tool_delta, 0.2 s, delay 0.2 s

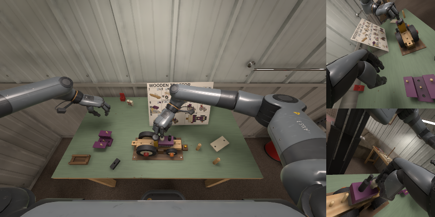R -9 542 277, -19 94 -29, -66 -34 -67, 0, tips 24 44 81, 24 47 124, 6 44 75, -13 40 67. L -345 515 395, 0 100 0, -94 0 -34, 22, tips 16 -27 123, 25 -66 125, 6 -66 124, -13 -40 67. Base. Head 0 50. Camera 1528, 0 76 64, 100 0 0

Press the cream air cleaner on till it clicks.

R499493516501500500500t500500499i500499500m500500500r500499500 L498500502500500500500t500500500i500500500m500500500r500500500 B500500500 E500500
